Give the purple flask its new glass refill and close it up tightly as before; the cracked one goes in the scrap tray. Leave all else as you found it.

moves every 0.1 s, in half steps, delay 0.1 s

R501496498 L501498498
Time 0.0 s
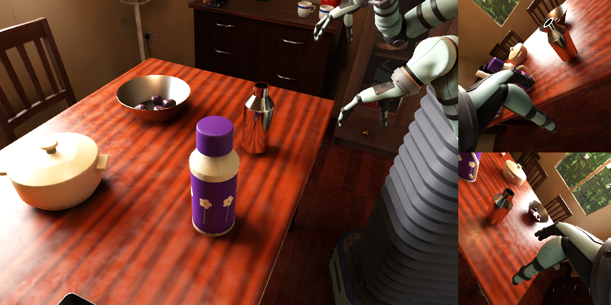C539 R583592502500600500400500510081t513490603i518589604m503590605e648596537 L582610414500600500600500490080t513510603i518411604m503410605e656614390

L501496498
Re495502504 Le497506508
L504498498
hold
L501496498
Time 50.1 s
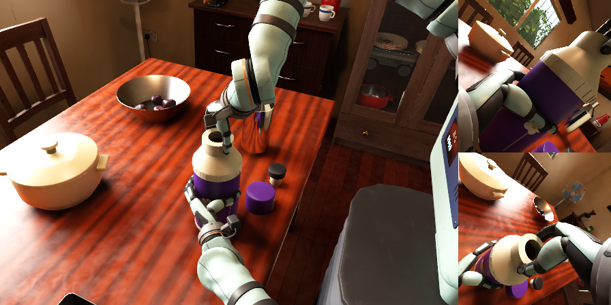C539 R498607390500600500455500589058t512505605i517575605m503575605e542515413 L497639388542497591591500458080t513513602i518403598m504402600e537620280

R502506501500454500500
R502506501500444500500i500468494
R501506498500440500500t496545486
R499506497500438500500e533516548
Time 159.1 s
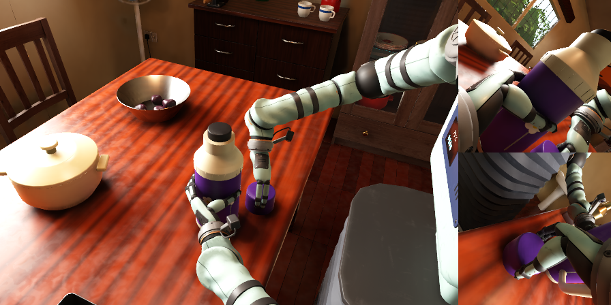C539 R526661403500600499492499400069t513497605i518579605m503579605e593595437 L498639388544497590590500456080t513511602i518402599m504401601e536620280

R501456498502492501500e505518482
R499418497502484501500e491476521
R499400497500482500500e485456538
R499396497500482500500e481450540
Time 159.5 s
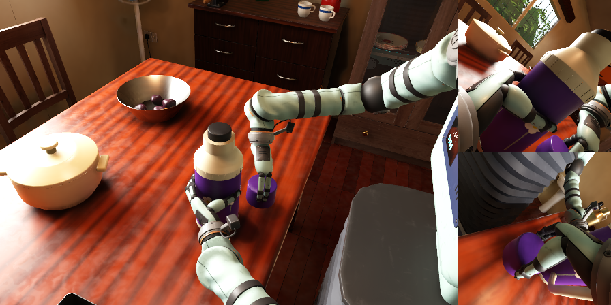C539 R526652404499600500498500400069t513497605i518579605m503579605e596600433 L498639388544497590590500456080t513511602i518402599m504401601e536620280

R499396497498482499500t499526501m501488499e476446537
R499398497499482497500
R498396496498484499500
R494396494498486499500
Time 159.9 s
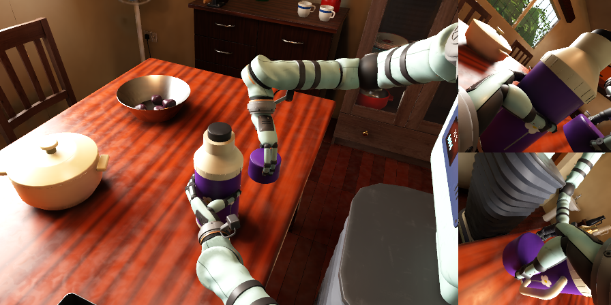C539 R526630404500600500511500401069t512497605i518579605m503579605e591588441 L498639388544497590590500456080t513511602i518402599m504401601e536620280

R491398492500484500500
R489400491500482500500
R482402488498482499500
R472406484498480499500
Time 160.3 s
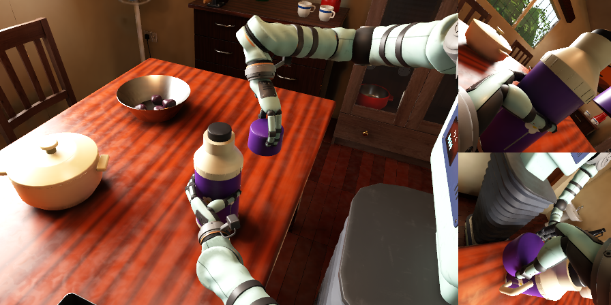C539 R525608403499600500523500403069t511497605i518579605m503579605e584574447 L498639388544497590590500456080t513511602i518402599m504401601e536620280

R459412478500476500500
R447422472500474500500
R432442465501474498500t502526501e405462459
R423468461502474501500e404462449
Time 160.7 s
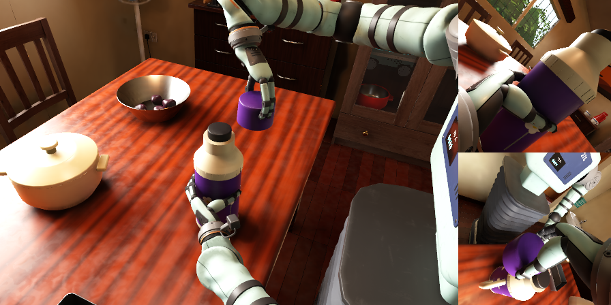C539 R516589399500600500540500408069t511497605i518579605m503579605e569561445 L498639388544497590590500456080t513511602i518402599m504401601e536620280

R424504462502474501500e418474443
R437530468500478500500e434494444
R466540480499488502500
R490536493501496503500
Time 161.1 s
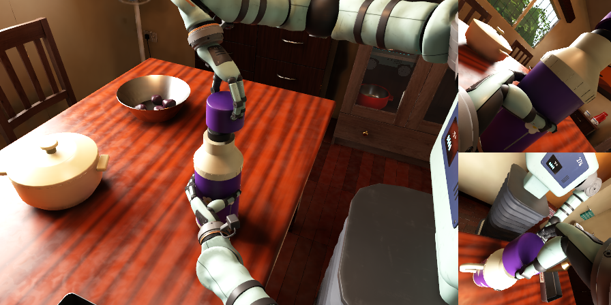C539 R500588391501600500557499418069t512497605i518579605m503579605e551555432 L498639388544497590590500456080t513511602i518402599m504401601e536620280

R503518499
Lt501455499m500519502
hold
R501498498
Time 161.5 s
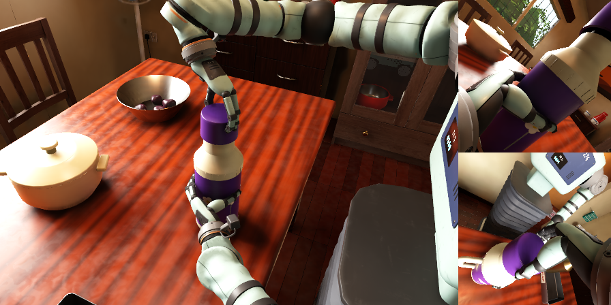C539 R498593390500600500558500419069t512497605i518579605m503579605e550558431 L498639388544497590590500456080t513511602i518402599m504401601e536620280

hold
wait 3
R500498500
R500502500
R501504498
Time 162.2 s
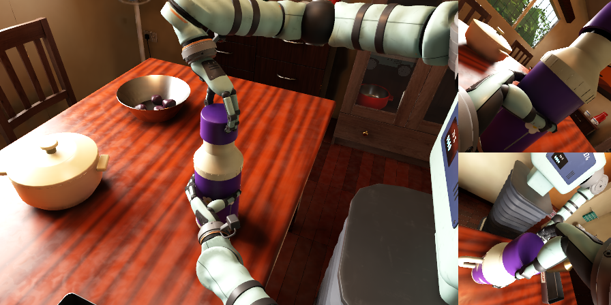C539 R498594390500600500558500419069t512497605i518579605m503579605e550558431 L498639388544497590590500456080t513511602i518402599m504401601e536620280

R502506497
R502508497
R501508498
R501506498
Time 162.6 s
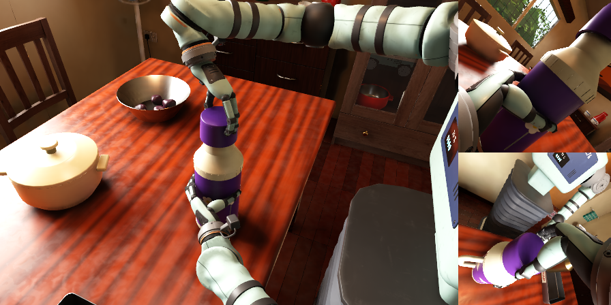C539 R498596390500600500558500419069t512497605i518579605m503579605e550560431 L498639388544497590590500456080t513511602i518402599m504401601e536620280

R503506499
R503506499
R501506498
R501506498
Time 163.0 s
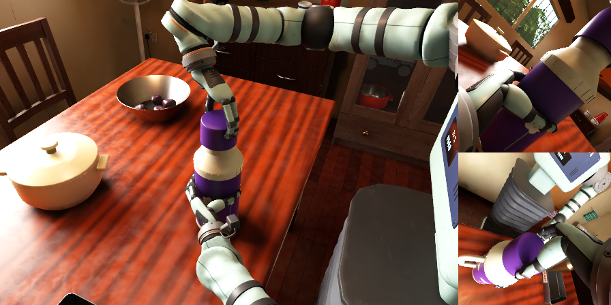C539 R498598391500600500558500419069t512497605i518579605m503579605e550561431 L498639388544497590590500456080t513511602i518402599m504401601e536620280

R501508498
R501506498
R501496498
hold
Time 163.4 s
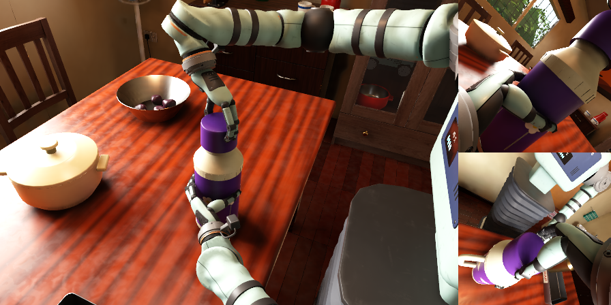C539 R498599390500600499558500419070t512497605i518579605m503578605e550562430 L498639388544497590590500456080t513511602i518402599m504401601e536620280

Rt501525502i498479500m501488500
hold
hold
hold
R501498498502544501500
